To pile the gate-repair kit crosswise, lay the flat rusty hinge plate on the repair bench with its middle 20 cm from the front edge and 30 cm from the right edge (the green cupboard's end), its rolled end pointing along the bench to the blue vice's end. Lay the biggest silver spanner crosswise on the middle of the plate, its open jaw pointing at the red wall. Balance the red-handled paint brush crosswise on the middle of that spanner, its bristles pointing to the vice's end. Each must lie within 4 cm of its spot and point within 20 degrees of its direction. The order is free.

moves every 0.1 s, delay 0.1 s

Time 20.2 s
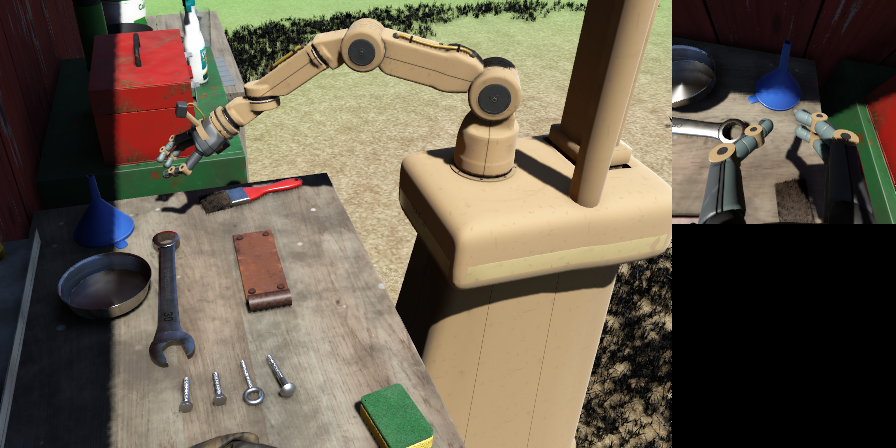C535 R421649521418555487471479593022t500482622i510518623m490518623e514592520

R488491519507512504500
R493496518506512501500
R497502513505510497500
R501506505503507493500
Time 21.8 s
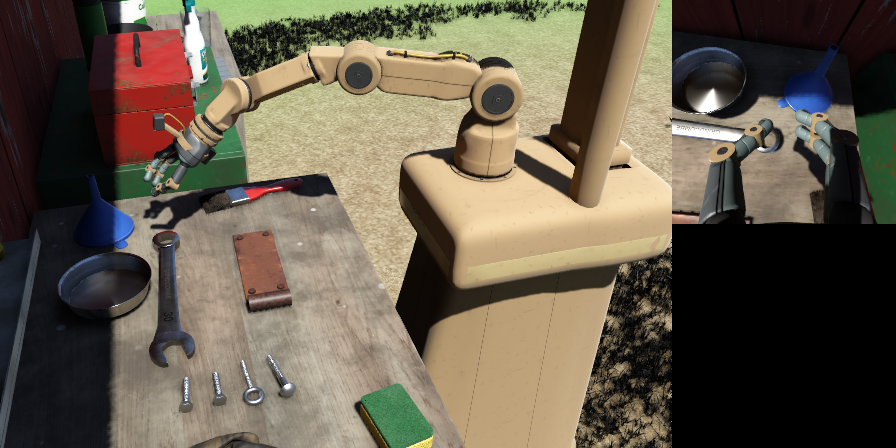C535 R420651505429567479463489592022t500482622i510518623m490518623e512599513

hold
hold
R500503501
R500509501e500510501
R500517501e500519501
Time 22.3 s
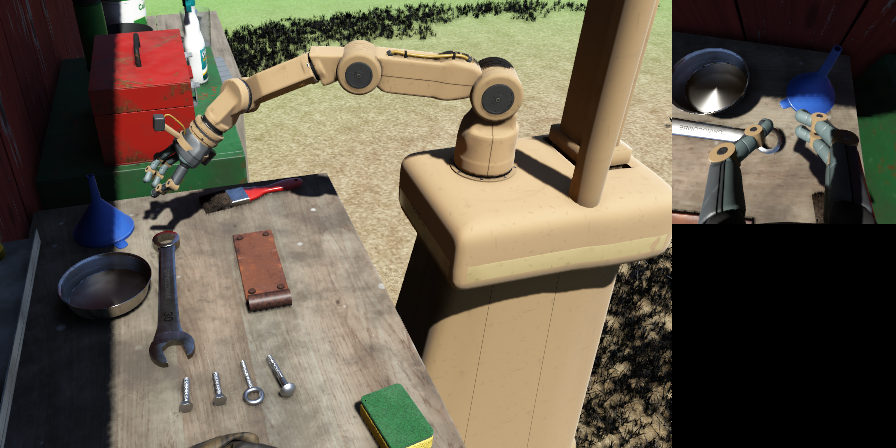C535 R420651504429567479463489592022t500482622i510518623m490518623e512599513

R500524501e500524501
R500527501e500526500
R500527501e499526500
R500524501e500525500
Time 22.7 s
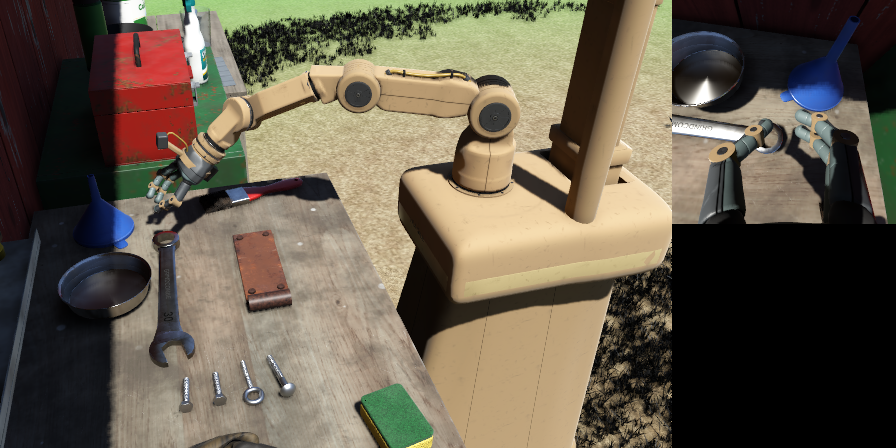C535 R420661504429567479463489592022t500482622i510518623m490518623e511609513

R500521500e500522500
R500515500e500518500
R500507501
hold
